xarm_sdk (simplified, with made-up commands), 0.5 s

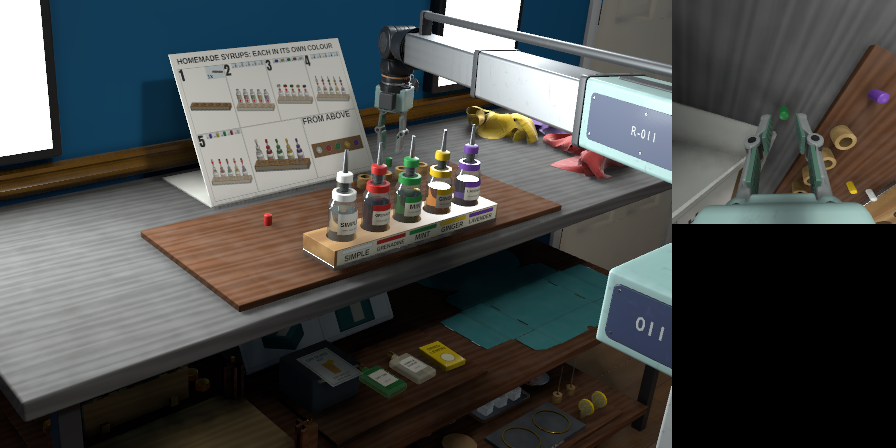R -327 -961 50, 0 0 -100, -39 92 0, 30. Base. Camera 900 277 588, -60 -69 -39, -77 64 5
arm.set_servo_cartesian([-326.7, -961.0, 49.8, -179.9, -0.2, -157.2])
arm.set_gripper_position(268)
base.move(0.0, 0.0, 0.0)

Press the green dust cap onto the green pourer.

arm.set_servo_cartesian([-325.8, -960.3, 31.1, -179.9, -0.3, -157.2])
